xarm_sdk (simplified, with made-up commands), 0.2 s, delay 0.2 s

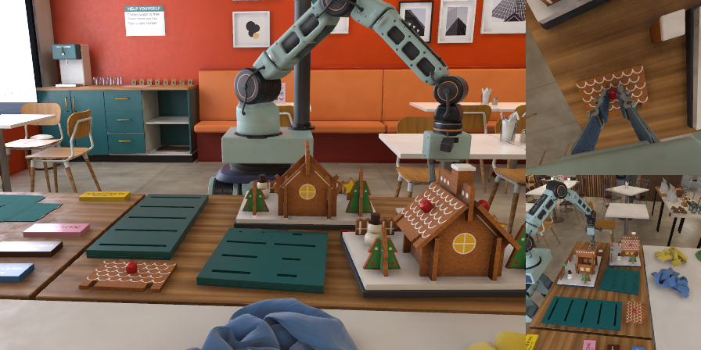R 338 464 30, 0 0 -100, -4 -100 0, 19. Base. Camera 1453 90 382, -97 -5 -24, -5 100 -1
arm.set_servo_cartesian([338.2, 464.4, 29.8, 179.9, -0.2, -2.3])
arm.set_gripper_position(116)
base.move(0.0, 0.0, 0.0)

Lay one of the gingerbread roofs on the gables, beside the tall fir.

arm.set_servo_cartesian([338.2, 464.4, 36.7, 179.9, -0.2, -2.3])
arm.set_gripper_position(0)
base.move(-0.2, 0.1, 0.0)
